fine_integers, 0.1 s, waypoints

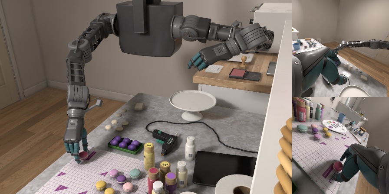R 740 44 24, -1 9 -100, 97 25 1, 33, tips 15 14 124, 15 80 125, 6 44 74, -10 40 66. L 404 372 294, -31 -62 -72, -83 55 -12, 32, tips 15 -14 124, 15 -79 126, 6 -44 74, -10 -40 66. Base. Camera 1382 612 637, -82 -38 -43, -41 91 -3
74020,4425,2416,-18791,-24358,-1011,3331,1509,1352,12416,1474,7994,12494,608,4372,7423,-1011,4007,6591,40352,37223,29384,11120,-21924,5951,3202,1466,-1421,12411,1500,-7890,12572,599,-4356,7380,-998,-4031,6577,0,0,0

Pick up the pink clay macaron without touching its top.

73858,4755,2314,-18901,-24295,-1026,3319,1435,1349,12414,1468,8012,12495,609,4379,7426,-1012,3953,6573,40349,37230,29386,11250,-21921,5938,3186,1470,-1405,12411,1496,-7897,12487,599,-4358,7392,-999,-4031,6587,0,28,-1
